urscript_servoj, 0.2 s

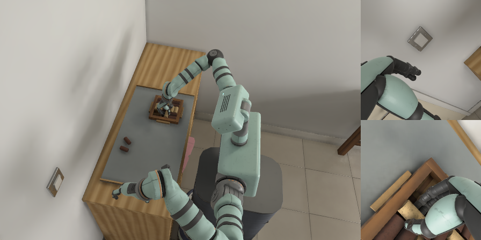R joints 79 90 -89 117 94 -65 68, 426 -341 39, -41 0 -91, 91 -1 -41, 17, tips 14 25 105, 18 55 106, 4 54 106. L joints 29 125 18 103 147 -98 59, 404 353 455, 0 0 -100, -100 0 0, 81, tips 13 10 103, 18 -89 104, 3 -90 105. Torso joints 205. Base. Camera 242 696 1367, 6 -60 -80, -98 -18 7
servoj([1.3716, 1.5762, -1.5549, 2.0455, 1.6485, -1.1362, 1.1937]) # right
rq_move(200) # right
set_thumb([0.014, 0.025, 0.105]) # right
set_index([0.018, 0.055, 0.106]) # right
set_middle([0.004, 0.054, 0.106]) # right
servoj([0.5095, 2.1762, 0.3209, 1.7931, 2.5622, -1.7086, 1.0269]) # left
rq_move(0) # left
set_thumb([0.013, 0.010, 0.103]) # left
set_index([0.018, -0.089, 0.104]) # left
set_middle([0.003, -0.090, 0.105]) # left
set_torso([0.205])
set_base([0.000, 0.000, 0.0000])

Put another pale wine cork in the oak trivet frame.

servoj([1.3686, 1.5741, -1.5555, 2.0442, 1.6442, -1.1330, 1.1942]) # right
rq_move(244) # right
set_index([0.018, 0.054, 0.106]) # right
set_base([0.000, 0.000, 0.0002])
